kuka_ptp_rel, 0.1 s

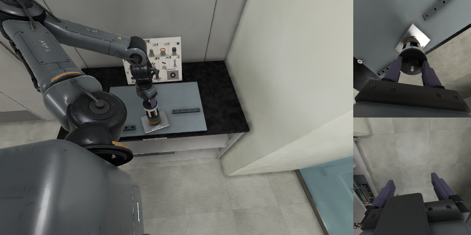R joints 4 1 7 96 1 -100 -8, 455 -300 837, 0 0 -100, 0 -100 0, 94. L joints 64 128 -91 133 -64 -3 -49, 128 532 1016, 0 0 -100, 60 -80 0, 50. Torso joints 506. Base. Head 78 60. Camera 174 65 1623, 10 49 -87, 98 -21 0

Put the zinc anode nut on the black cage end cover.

L: PTP_REL {A1 -0.23, A2 1.19, A3 2.35, A4 0.67, A5 -1.44, A6 1.72, A7 0.21}
